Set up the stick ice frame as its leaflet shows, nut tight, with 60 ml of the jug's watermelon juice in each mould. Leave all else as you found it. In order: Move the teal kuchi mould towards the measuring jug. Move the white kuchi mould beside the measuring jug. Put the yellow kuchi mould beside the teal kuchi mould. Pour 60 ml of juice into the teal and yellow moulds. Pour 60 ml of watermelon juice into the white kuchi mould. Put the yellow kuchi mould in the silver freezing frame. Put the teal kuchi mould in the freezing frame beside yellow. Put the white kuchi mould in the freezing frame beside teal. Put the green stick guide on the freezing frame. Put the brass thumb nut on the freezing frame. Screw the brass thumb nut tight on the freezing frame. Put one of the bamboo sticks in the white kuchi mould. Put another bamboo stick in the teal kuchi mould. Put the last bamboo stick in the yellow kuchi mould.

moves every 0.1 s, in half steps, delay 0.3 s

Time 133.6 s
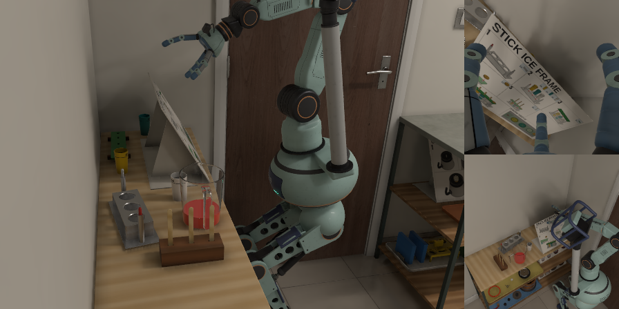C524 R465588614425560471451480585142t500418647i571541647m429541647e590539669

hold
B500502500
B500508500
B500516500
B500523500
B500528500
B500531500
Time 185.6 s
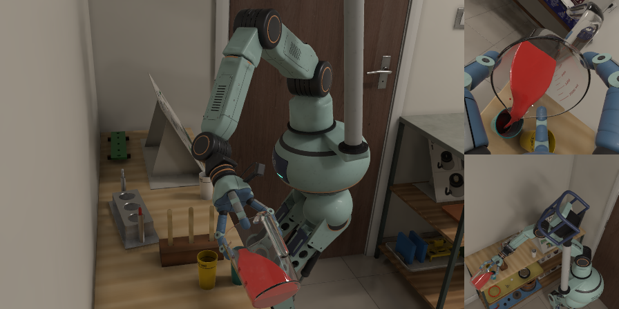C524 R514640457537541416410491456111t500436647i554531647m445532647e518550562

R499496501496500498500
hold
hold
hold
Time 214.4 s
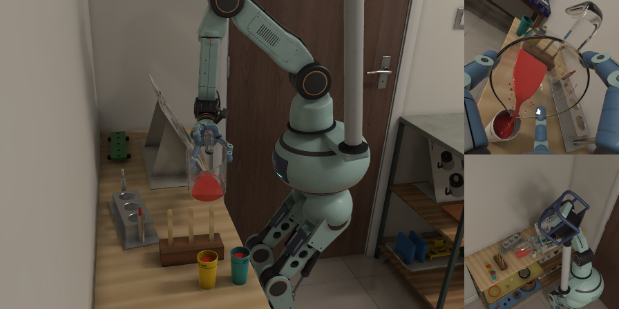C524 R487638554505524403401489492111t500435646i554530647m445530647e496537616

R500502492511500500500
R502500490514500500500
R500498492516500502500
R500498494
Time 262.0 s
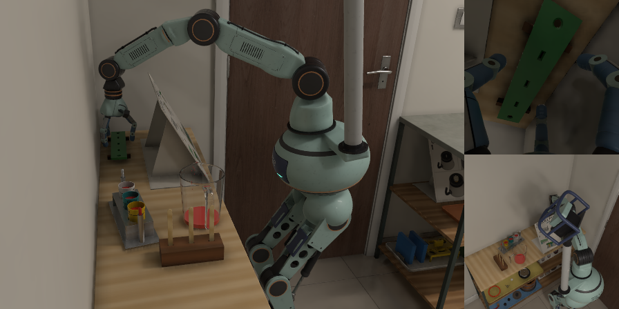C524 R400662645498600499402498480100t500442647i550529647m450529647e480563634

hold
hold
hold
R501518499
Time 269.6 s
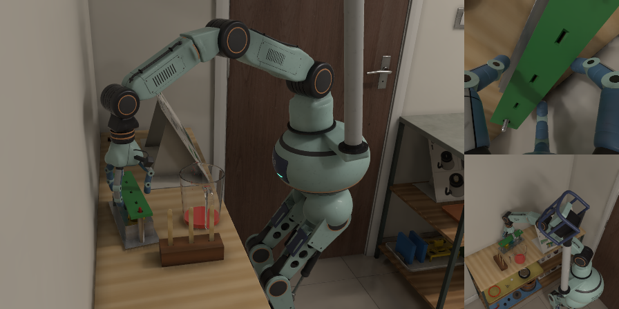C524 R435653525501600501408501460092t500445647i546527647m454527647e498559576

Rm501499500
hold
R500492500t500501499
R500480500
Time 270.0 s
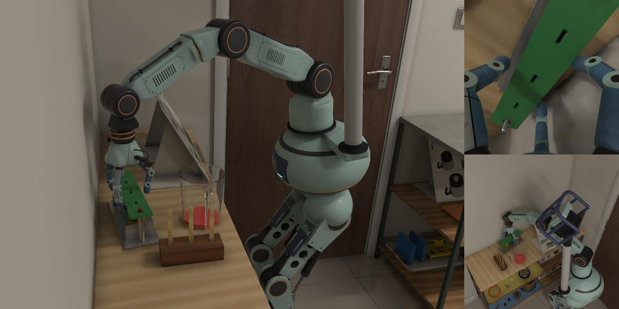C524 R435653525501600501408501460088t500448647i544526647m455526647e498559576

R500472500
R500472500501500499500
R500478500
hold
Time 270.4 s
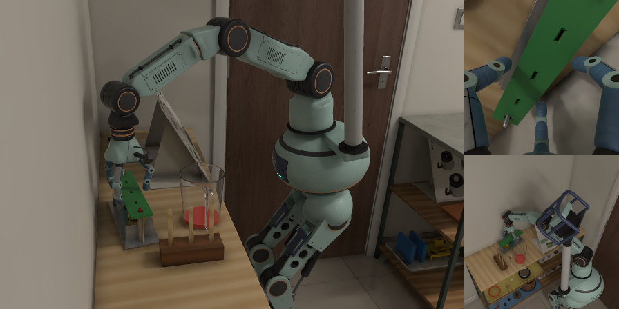C524 R435649525501600501408501460087t500449646i544526647m455526647e499558576

hold
hold
hold
R500480503500498500500t500493500i505503499m495503499
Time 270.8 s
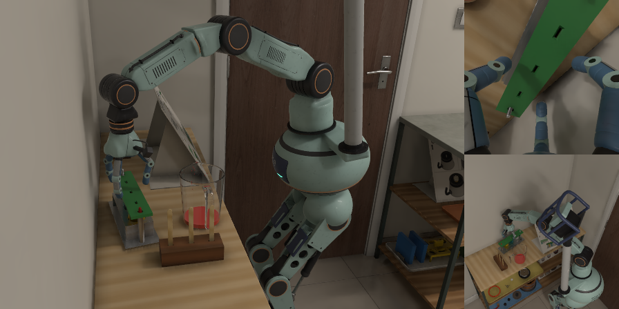C524 R435647525501600502408502460087t500449646i544526647m455526647e499557576

R501458507t500482500i516509499m485509499
R503432511499496499500m485509500
R504414516499492499500t500488500i511506500
R502398517500492500500
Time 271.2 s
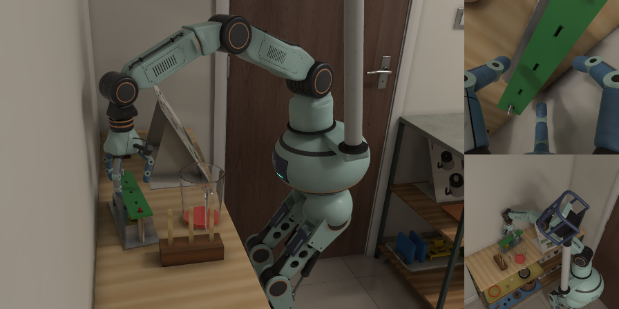C524 R435641526501600502409502459109t500437647i554531647m446531647e500555577

R502394520501492499500
R501392521501492499500
R502396526501490499500
R506406544501490499500
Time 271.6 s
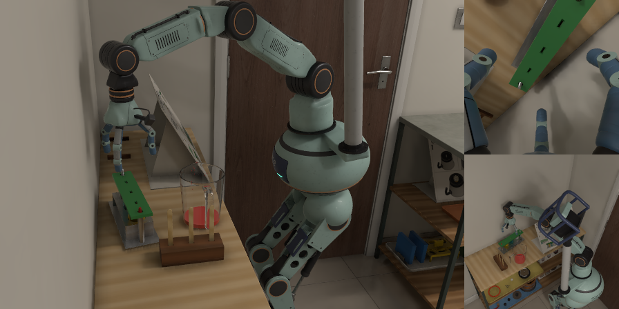C524 R436622529501600501411502454124t500430647i561535647m440535647e503546582

R508418564501490499500
R511444587500490497500
R513468601500490497500
R514486608500492500500
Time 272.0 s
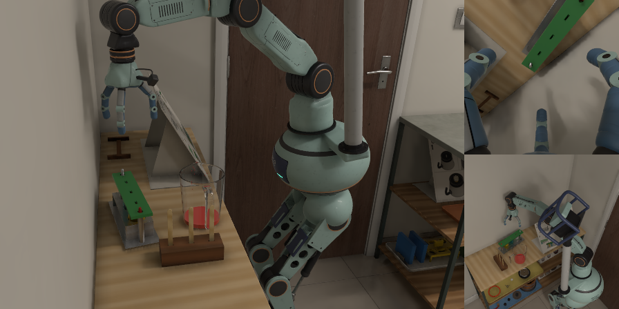C524 R437601539502600502415502448125t500430647i561535647m440535647e507537588

R514496608501492499500
R513500609501492499500
R513500609501492499500
R514500611501492499500
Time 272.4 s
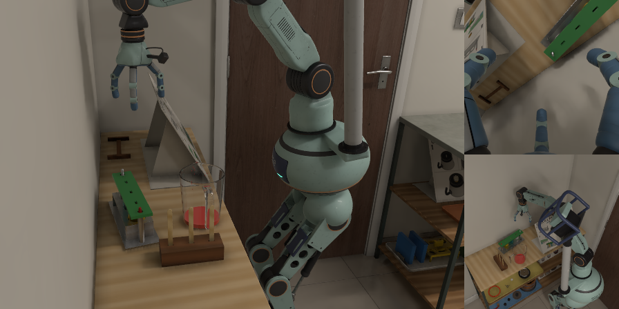C524 R440597561503600501419503442124t500430647i561535647m440535647e515524602

R514500608503492500500
R514498608503492500500
R513498609501492499500
R513500609501492499500
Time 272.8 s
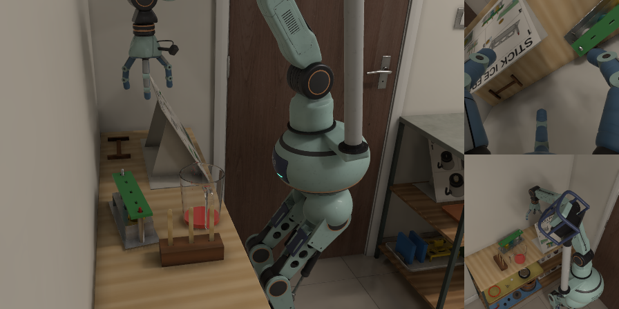C524 R444597588503600501423503436124t500430647i561535647m440535647e522517612

R513500606501492499500
R514500608501492499500
R513500609503492500500
R513500609503490500500
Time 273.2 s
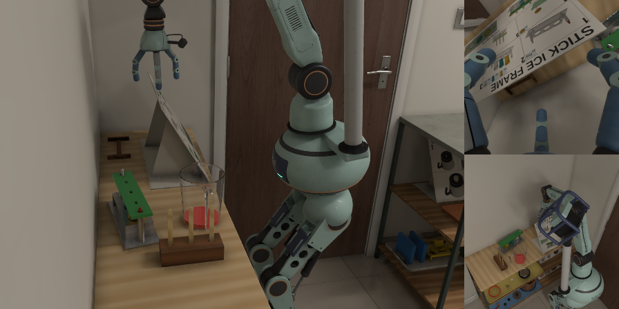C524 R447597611504600501427503432124t500430647i561535647m440535647e528513620

R513500609501490499500
R514500611501492499500
R513500609503492500500
R513500609504492499500
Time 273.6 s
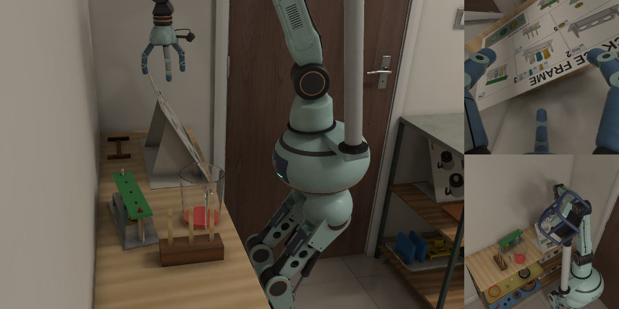C524 R451597635504600501432503427124t500430647i561535647m440535647e532511625

R514502611503492497500
R513502609501492499500
R511504608503492500500
R513516606503492500500
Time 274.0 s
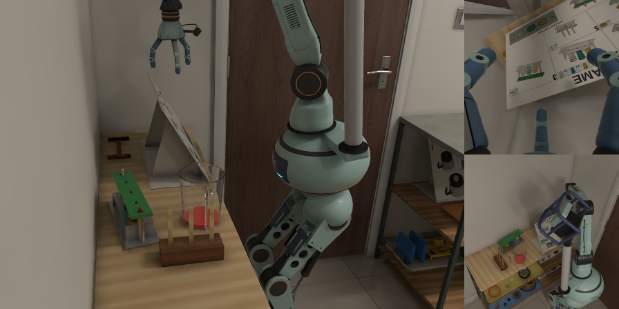C524 R454597656505600502436504423124t500430647i561535647m440535647e531511630

R512536599501490499500
R508562581501490499500
R506584558503490500500
R503600535503490500500
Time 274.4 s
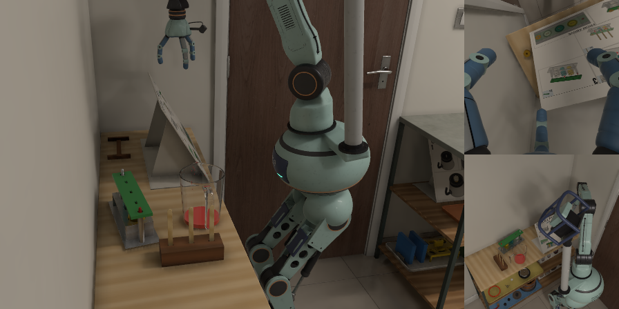C524 R457602681505600502442504418124t500429647i561535647m440535647e528514638

R504608521503492500500
R502612514501492499500
R501610513501492499500
R501610513500492500500
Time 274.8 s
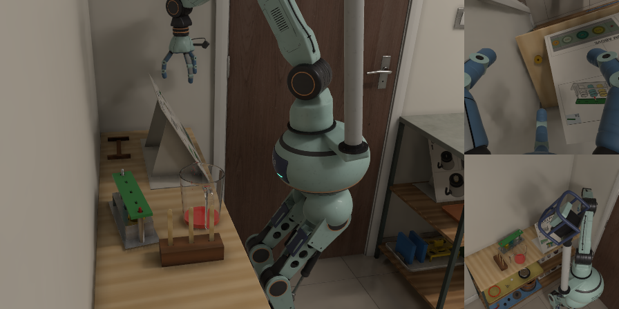C524 R458621688505600503447505415124t500430647i561535647m440535647e520519644

R501608513501492501500
R501602513501492501500
R503592511500494500500
R501570510500496500500
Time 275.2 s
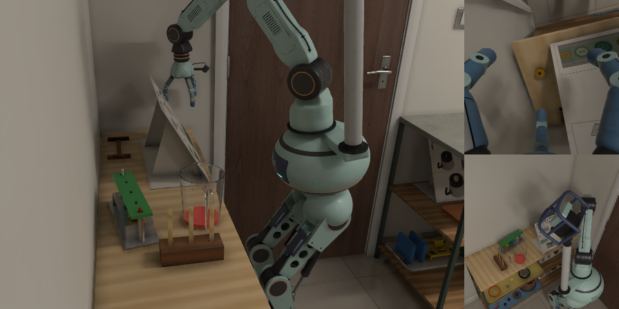C524 R459648691506600503454505412124t500430647i561535647m440535647e511527651

R500546506501496501500
R500520503
hold
R500500500
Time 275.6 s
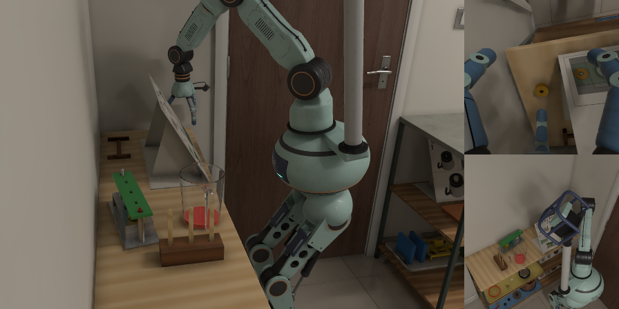C524 R459660693506600503456505410124t500430647i561535647m440535647e504535656

hold
R500502500
R501514499
R501528499
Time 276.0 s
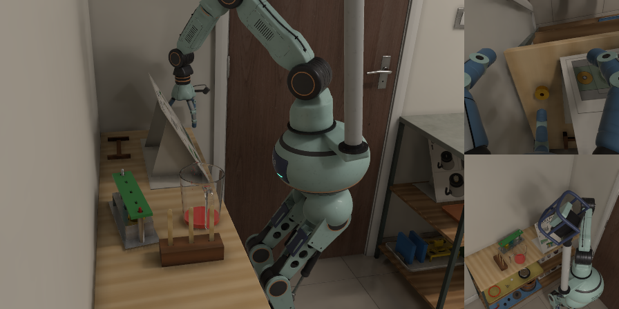C524 R459661693505600503457505410124t500430647i561535647m440535647e504535656

R500532500
R500528500
R500522500
R503516500
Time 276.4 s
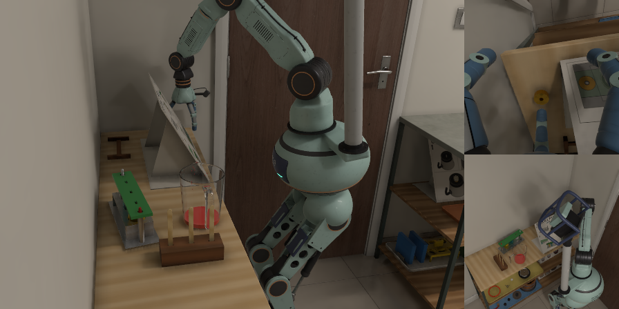C524 R459667693505600503457505410124t500430647i561535647m440535647e502537657

R513508502
R524504502m501499500
R531502504501500499500
R535502505m504497501
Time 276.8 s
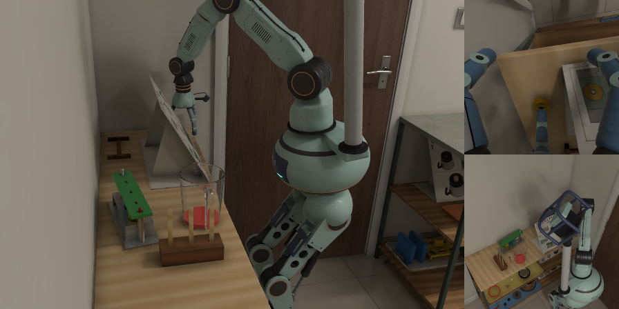C524 R461669693505600503457505410127t500429647i561535647m437537646e501539658

R537502504m505497501
R535502505m506496502
R534502504
R532502505
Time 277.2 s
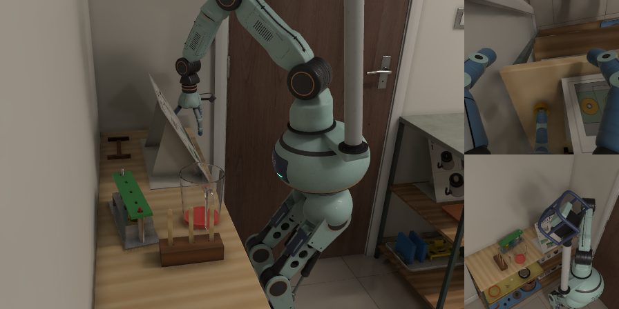C524 R468669694504600504457505410127t500429647i561535647m437537645e504536658

R528498504m499500500
R524498502m498501499
R514492500
R504484502
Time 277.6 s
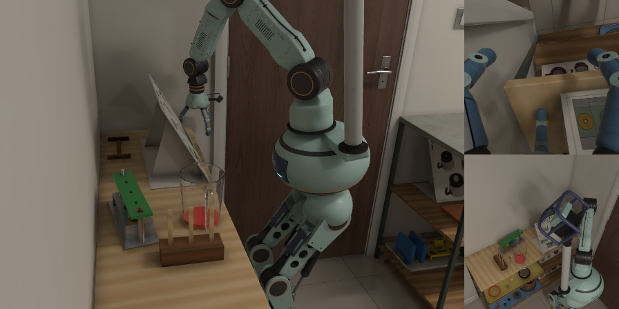C524 R474669694505600504457506410123t500429647i561535647m441534647e506534659

R501480501
R500482500
R500490500
hold
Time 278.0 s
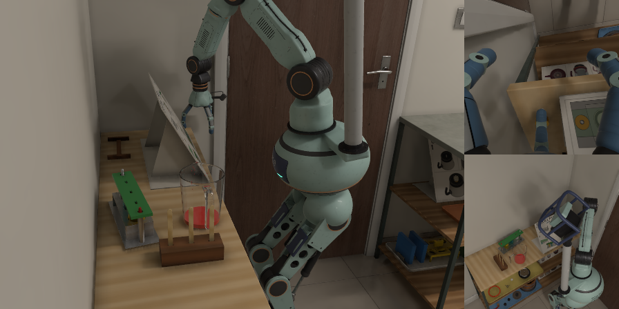C524 R476666695505600504457506410124t500430647i561535647m440534646e508532658

hold
R486500497499502499500t500495500i505503500m495503500
R470500495t500492501i510506500m489507500
R462500495497504497500
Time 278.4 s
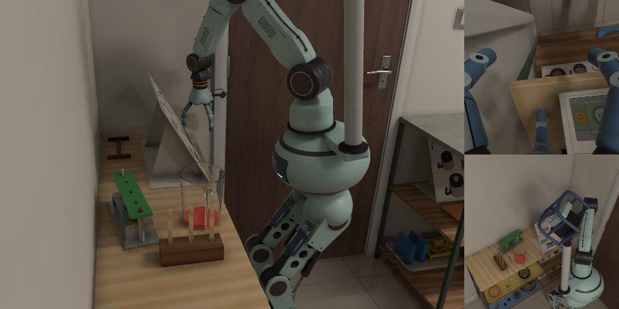C524 R475665695505600504457506410125t500429647i561535647m439535646e509531658

R458500493497504497500t500493500m495503500
R456498492497504497500
R459498492497504497500
R463500493497504497500
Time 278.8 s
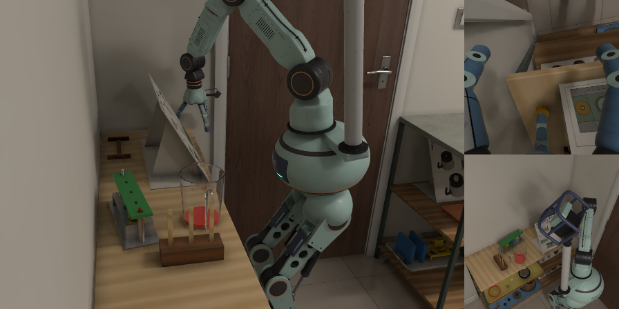C524 R467665693508600502454505411142t500419647i571541647m429541646e505534658

R470500495
R483500497
R494500500499500501500
hold
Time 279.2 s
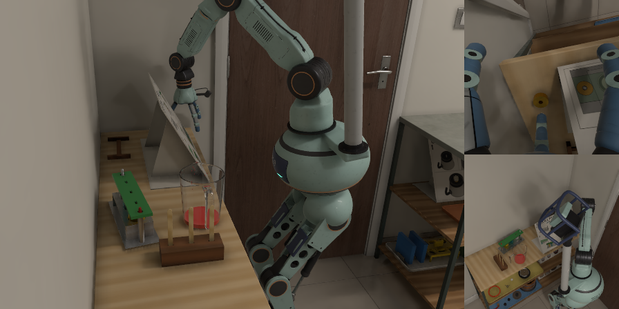C524 R460665692510600500452505412142t500418647i571541647m429541646e502538657

hold
R500512500
R500522500500500497500
R500526500
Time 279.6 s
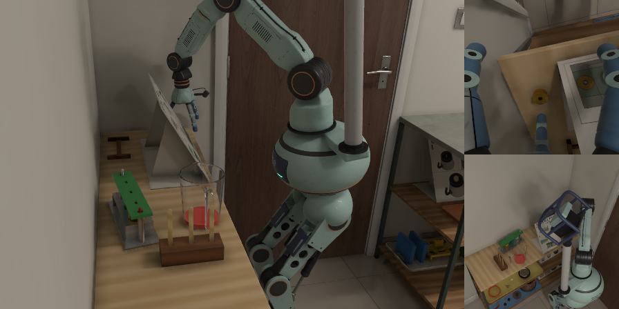C524 R460665692509600500452504412142t500418647i571541647m429541646e501538657

R501524501500500500500
R510514502
R521504502
R527500502
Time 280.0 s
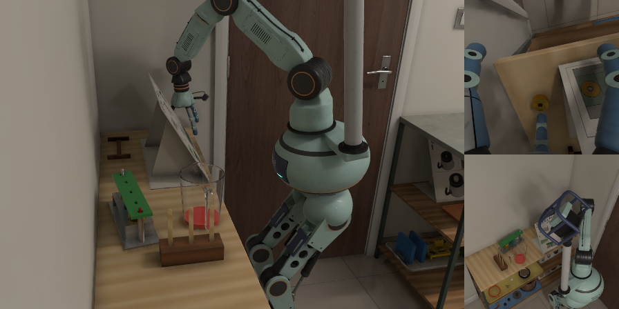C524 R460670692510599500452505412142t500418647i571541647m429541646e499541659

R527500502
R525500503
R520500503
R513500502
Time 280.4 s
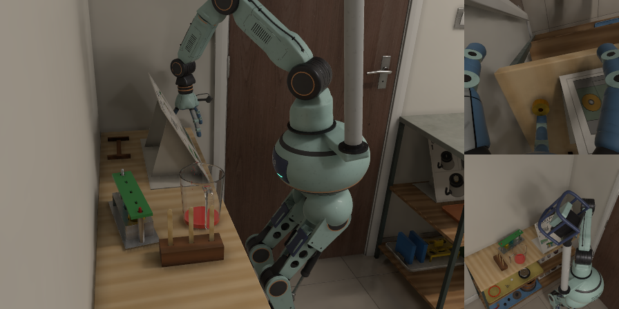C524 R465671693510600500452504412142t500418647i571541647m429541646e501540659

hold
hold
hold
Rt500512500i490494500m511494500
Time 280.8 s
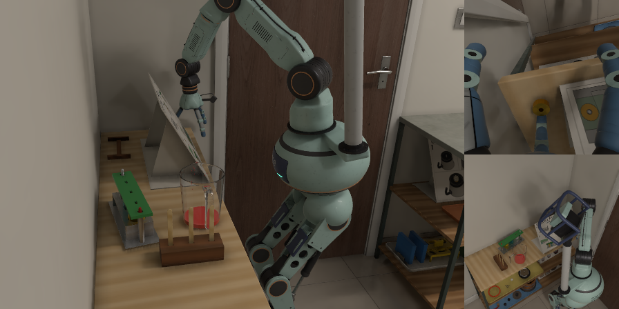C524 R468671693510600500452504412142t500418647i571541647m429541646e502539660

hold
Rt500510499i491495499m510494500
Rt500507499i492495499m509494499
Rt500506500i491494500m510494500
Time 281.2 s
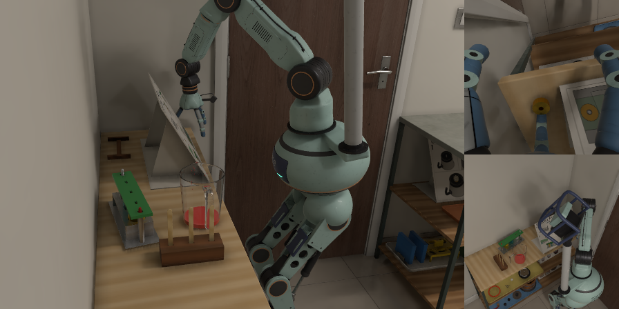C524 R468671693510599500452505412129t500427647i563536647m437536647e502539660

Rt500506500i490494500m511494500
Rt500506500i490494500m510495500
Rt500507500i496498500m505497500
Rt500508500i496498500m504498500
